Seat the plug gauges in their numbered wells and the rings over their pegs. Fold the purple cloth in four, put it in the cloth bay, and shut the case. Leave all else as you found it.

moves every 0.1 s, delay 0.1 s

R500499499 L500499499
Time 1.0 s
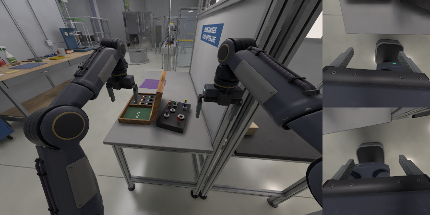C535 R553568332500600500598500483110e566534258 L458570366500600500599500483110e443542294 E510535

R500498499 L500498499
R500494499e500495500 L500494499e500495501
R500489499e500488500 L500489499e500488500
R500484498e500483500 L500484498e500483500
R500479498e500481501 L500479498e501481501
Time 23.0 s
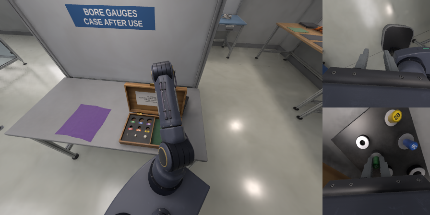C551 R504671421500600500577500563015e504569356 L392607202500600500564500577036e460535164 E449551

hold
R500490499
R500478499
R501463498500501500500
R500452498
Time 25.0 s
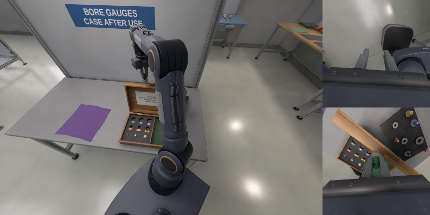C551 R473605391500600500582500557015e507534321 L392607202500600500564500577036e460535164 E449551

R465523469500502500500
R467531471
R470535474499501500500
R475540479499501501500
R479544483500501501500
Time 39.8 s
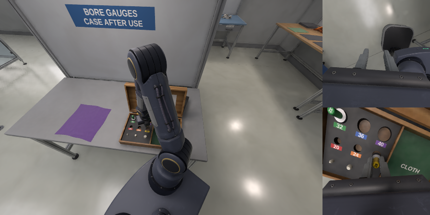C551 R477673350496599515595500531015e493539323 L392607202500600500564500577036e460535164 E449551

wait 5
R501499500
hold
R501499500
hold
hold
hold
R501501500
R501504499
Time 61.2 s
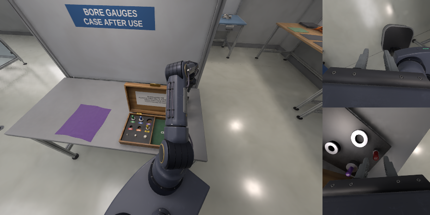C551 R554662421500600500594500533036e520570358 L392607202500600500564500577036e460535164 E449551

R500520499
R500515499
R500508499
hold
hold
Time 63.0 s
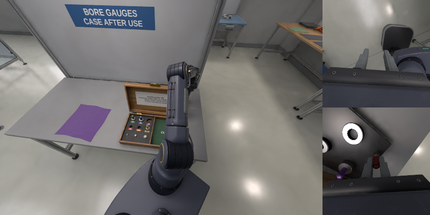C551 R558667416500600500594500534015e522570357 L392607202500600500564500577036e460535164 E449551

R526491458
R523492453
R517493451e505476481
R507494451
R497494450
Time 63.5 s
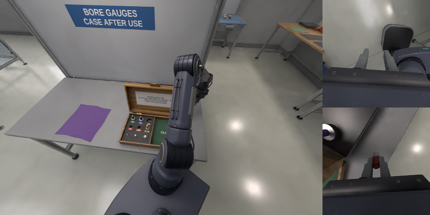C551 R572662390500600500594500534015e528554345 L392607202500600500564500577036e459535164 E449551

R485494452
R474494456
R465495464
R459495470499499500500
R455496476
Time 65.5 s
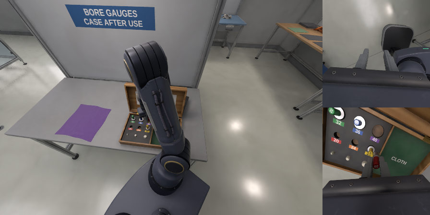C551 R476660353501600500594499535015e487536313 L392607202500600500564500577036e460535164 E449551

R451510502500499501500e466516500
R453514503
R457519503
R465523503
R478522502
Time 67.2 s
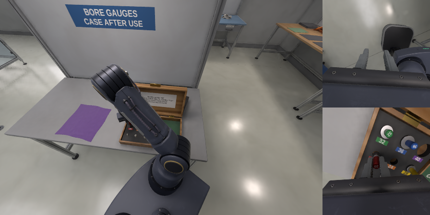C551 R446675355500600500593500536015e466551317 L392607202500600500564500577036e460535164 E449551

R501501499
R501503498
R502504498
R502504499
R501504499
R500504499
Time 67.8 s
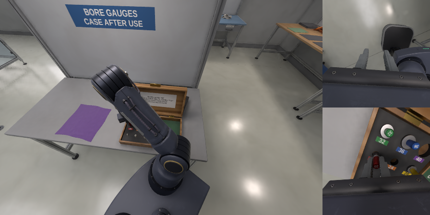C551 R446677354500600500593499536015e465552317 L392607202500600500564500577036e460535164 E449551

R501505500
R501505500
R501504500
R501504500
R501504499
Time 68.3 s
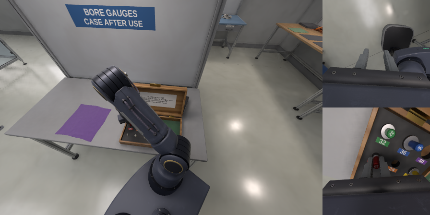C551 R446680354500600500593500536015e464554319 L392607202500600500564500577036e460535164 E449551

R501504499
R501503500
hold
hold
R501499500
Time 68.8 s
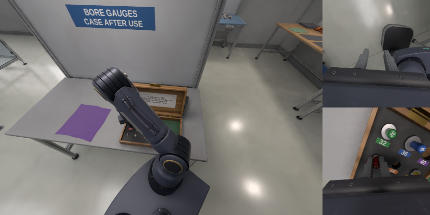C551 R446682354500600500593500536015e463555320 L392607202500600500564500577036e460535164 E449551

hold
hold
hold
R501500499500500500511
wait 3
R501499500
hold
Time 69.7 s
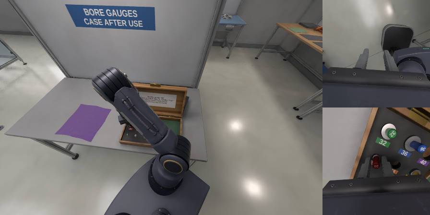C551 R446682354500600500593499536026e463555320 L392607202500600500564500577036e460535164 E449551

R501496500
R501488501500498500500
R502477502501495501500
R503464503502493501500
R504455505502490501500
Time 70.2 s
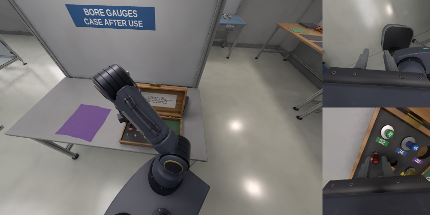C551 R447672355499600502591500542026e469548316 L392607202500600500564500577036e460535164 E449551

R506451507503486501500
R508452510503484502500
R511452514503483502500
R514454517503483502500
R516455520503483502500
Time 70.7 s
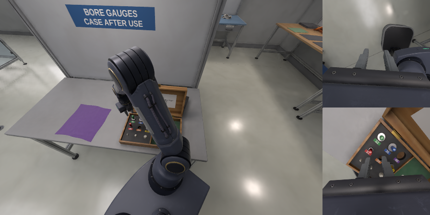C551 R451645362494600507574500567026e489534311 L392607202500600500564500577036e460535165 E449551

R518458522503483503500
R521459525503483503500
R523462527502483503500
R524467528502483503500e525498504
R527469530502483503510e520500505
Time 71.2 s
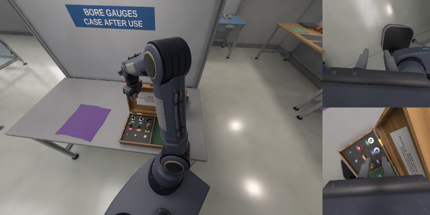C551 R461626374487599508551500586026e505531312 L392607202500600500564500577036e460535165 E449551

R528473531502483503500e515502508
R530476532502483504500e511503511
R531481532501483504500
R532485533501483504500
R535489534501483504500
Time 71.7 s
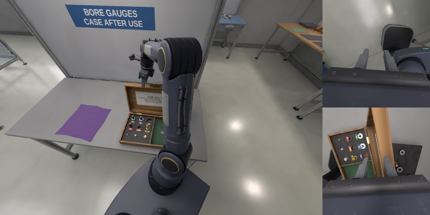C551 R479612394477597504518500598036e513533319 L392607202500600500564500577036e460535164 E449551

R536496533501483504500
R537504531500483504500
R536514527500483504500
R533526521500482504500
R527537513500482504500
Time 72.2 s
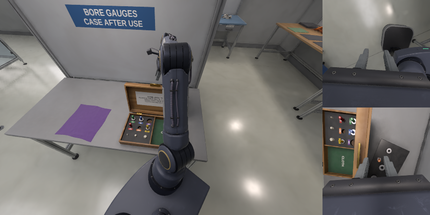C551 R498617410469595495484501599036e513544336 L392607202500600500564500577036e460535164 E449551

R518543505500483504500
R512547500500484504500
R507549497499483503500e499525522
R504548496499484503500e497526521
R502548496499485503500
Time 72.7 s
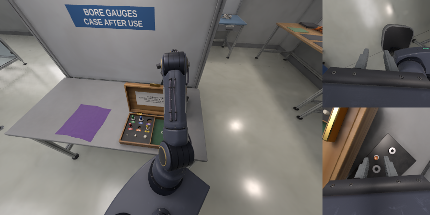C551 R504643410466592482454500589036e515558350 L392607202500600500564500577036e460535164 E449551

R502541496499489502500
R501529497499493501500
R501517498500496501500
hold
R500500499
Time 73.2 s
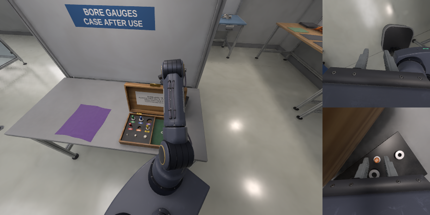C551 R505658409466591476443500582036e515566355 L392607202500600500564500577036e460535164 E449551

R500499499
hold
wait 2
R500498498
hold
hold
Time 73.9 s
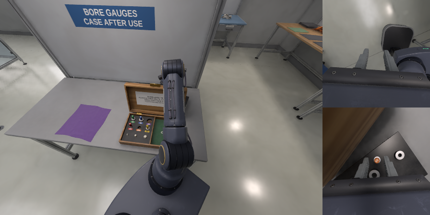C551 R505658409466591477443500582036e515566355 L392607202500600500564500577036e460535164 E449551

R500499499
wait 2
R500505499
R499513499
R500519500
R500521499
R500520499
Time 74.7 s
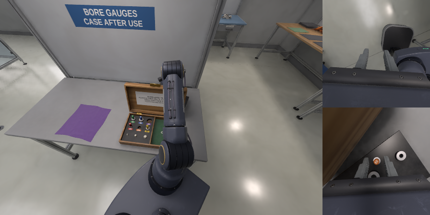C551 R505664409466591476443500582036e515570357 L392607202500600500564500577036e460535164 E449551

R500516499
R501509499
hold
hold
R500498499500500500464
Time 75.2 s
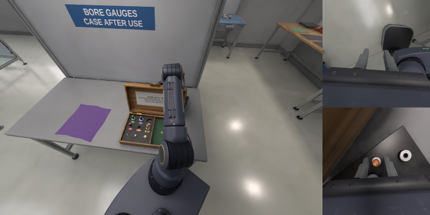C551 R504671409466591477443500582036e515573359 L392607202500600500564500577036e460535164 E449551

hold
hold
hold
hold
hold
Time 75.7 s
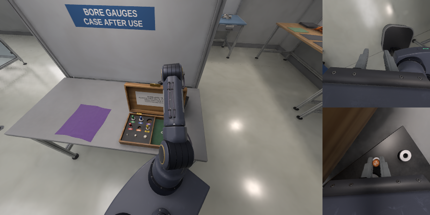C551 R504670409466591476443500582015e515573359 L392607202500600500564500577036e460535164 E449551

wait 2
R501490500
R501479501
R500465503501501500500e497484492
R499455504500502500500
R498449506500504500500
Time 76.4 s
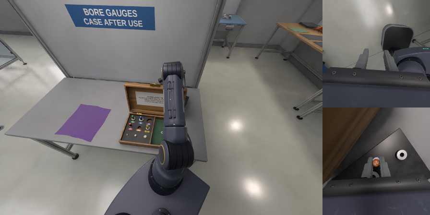C551 R504660411466591477444500583015e514567356 L392607202500600500564500577036e460535164 E449551

R498447507500505500500
R497447505500504500500
R496447503500504500500
R493447500500505500500
R491448497500505500500
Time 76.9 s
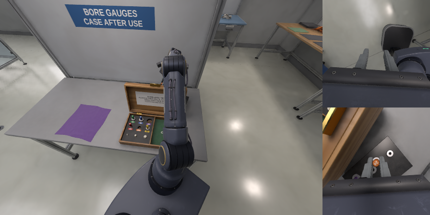C551 R503631414465592480451500587015e515557349 L392607202500600500564500577036e460535164 E449551

R488449491500505500500
R484452485500504500500e495478480
R480457477500504500500
R476465470500505501500
R474477464500505501500
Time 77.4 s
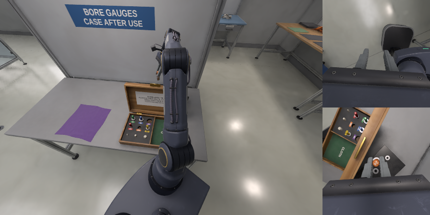C551 R494606406463592484459500591015e515543336 L392607202500600500564500577036e460535164 E449551

R473488459500504500500
R473500456500504500500
R474509456500505500500
R476517459499505500500
R478524461499504500500
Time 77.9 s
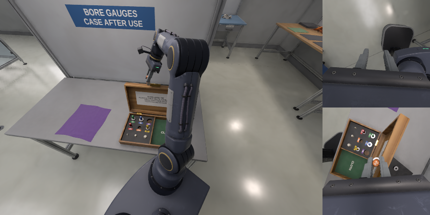C551 R479605384462592488468499595015e522532317 L392607202500600500564500577036e460535164 E449551

R480529464500504500500
R482533465500505500500
R484537468500505500500
R486539472500504500500
R487543475500504500500
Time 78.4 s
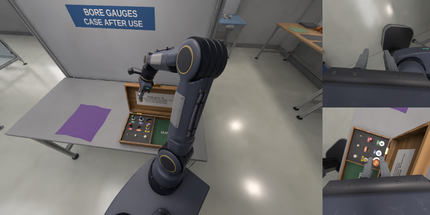C551 R468624366461592491477500597015e525531313 L392607202500600500564500577036e460535165 E449551

R489545478500505500500
R491546481500505501500
R492548484500505501500
R494549487500505500500
R495550490500504500500e475518530
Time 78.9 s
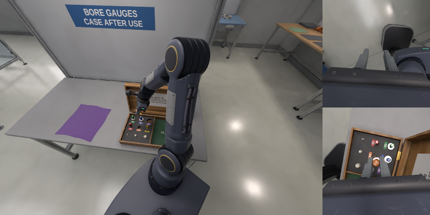C551 R462650355460591494486500599015e514535323 L392607202500600500564500577036e460535164 E449551

R497548493501503500500e481523535
R499544496501503500500e491527537
R501534498500502500500
R501521499
R500510499
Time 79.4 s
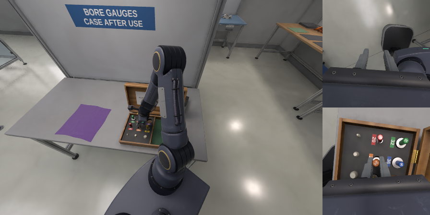C551 R461672352460592496491500600015e509546338 L392607202500600500564500577036e460535164 E449551

hold
hold
hold
R500501500
R500503500
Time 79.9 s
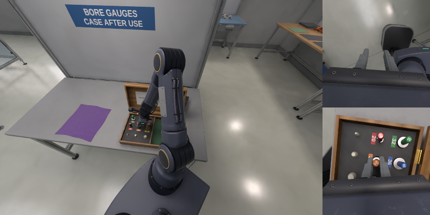C551 R461675352460592497491500600015e509548341 L392607202500600500564500577036e460535164 E449551

R500504500
R501504500
R501504500
R501504500
R501504500
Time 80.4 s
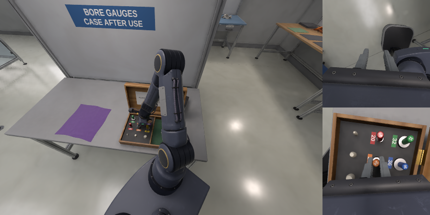C551 R460678352460592496490500600015e510551344 L392607202500600500564500577036e460535164 E449551

R501504500
R501504500
R501504500
R501504500
R501504500
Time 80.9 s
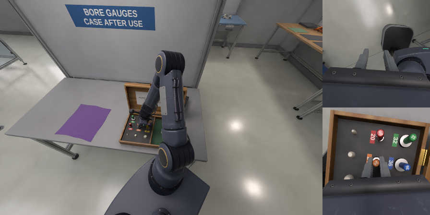C551 R460681352460592496490500600015e511554346 L392607202500600500564500577036e460535164 E449551

hold
hold
R501499500
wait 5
R501499500501501500511
hold
R501500500500500500500
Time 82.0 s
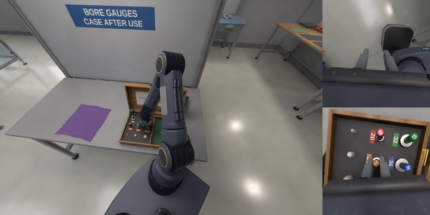C551 R460681352460591497491500600015e511554347 L392607202500600500564500577036e460535164 E449551

hold
hold
R500499499
R501494499
R503485499
